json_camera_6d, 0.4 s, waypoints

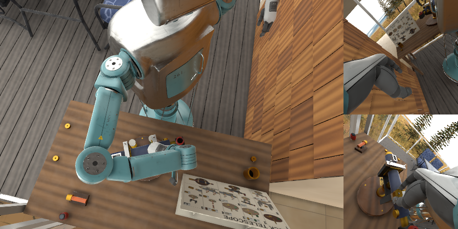R -57 168 884, -3 35 94, -87 -46 15, 11, tips 15 29 124, 15 65 125, 6 44 71. L 428 -412 1031, -2 35 94, -4 -94 34, 33, tips 15 -14 124, 15 -80 125, 6 -44 74. Base. Camera 1122, 2 -34 -94
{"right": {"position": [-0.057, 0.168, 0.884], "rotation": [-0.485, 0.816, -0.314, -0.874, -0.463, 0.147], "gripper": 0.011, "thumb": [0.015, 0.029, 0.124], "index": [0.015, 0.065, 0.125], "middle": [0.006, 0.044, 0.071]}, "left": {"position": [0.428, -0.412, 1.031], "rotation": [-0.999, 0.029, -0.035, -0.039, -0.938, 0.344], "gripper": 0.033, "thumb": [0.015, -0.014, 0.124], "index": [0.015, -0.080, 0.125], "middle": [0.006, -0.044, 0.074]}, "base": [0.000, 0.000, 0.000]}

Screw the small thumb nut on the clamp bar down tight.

{"right": {"position": [-0.057, 0.167, 0.884], "rotation": [-0.987, 0.141, -0.074, -0.158, -0.930, 0.333], "gripper": 0.000, "thumb": [0.016, 0.045, 0.119], "index": [0.017, 0.048, 0.120], "middle": [0.006, 0.044, 0.067]}, "left": {"position": [0.428, -0.412, 1.031], "rotation": [-0.999, 0.029, -0.035, -0.039, -0.938, 0.344], "gripper": 0.033, "thumb": [0.015, -0.014, 0.124], "index": [0.016, -0.080, 0.125], "middle": [0.006, -0.044, 0.074]}, "base": [0.000, 0.000, 0.000]}
